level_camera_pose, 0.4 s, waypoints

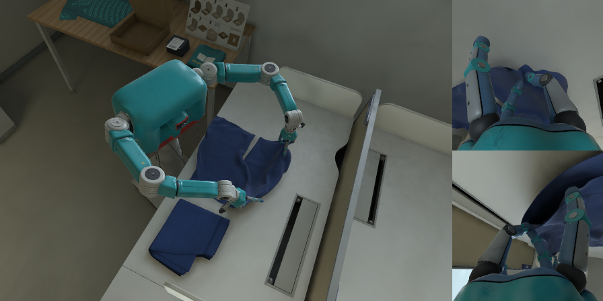R 177 1282 558, 51 84 15, 5 -20 98, 0, tips 0 -2 123, 75 0 122, 0 5 121, -83 0 119. L 411 1294 904, 7 100 -4, 97 -7 -23, 0, tips 0 3 122, 76 0 122, 0 -11 121, -75 0 122. Base. Camera 1392, 6 84 55, 100 -7 0
R544820390551584515505480598000t500500500i500500500m500500500r500500500 L603823476507600496597493477000t500500500i500500500m500500500r500500500 B500500500

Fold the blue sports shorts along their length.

R540816392552581526485479597000t500530471i500500499m500463460r498500499 L598816478511599494596488476000t500471472m500539463
